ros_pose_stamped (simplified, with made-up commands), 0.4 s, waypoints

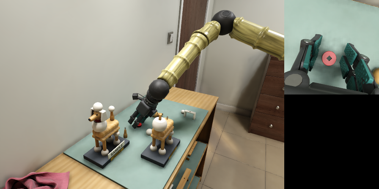R 875 -305 38, 42 -29 -86, -56 -83 0, 50. Camera 817 497 549, 4 -91 -42, -100 -5 2
pose: {position: {x: 0.8755, y: -0.3049, z: 0.0383}, orientation: {x: 0.922, y: -0.284, z: 0.250, w: 0.078}}
gripper: {position: 0.0504}

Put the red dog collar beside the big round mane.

pose: {position: {x: 0.8753, y: -0.3043, z: 0.0383}, orientation: {x: 0.922, y: -0.284, z: 0.252, w: 0.080}}
gripper: {position: 0.0059}
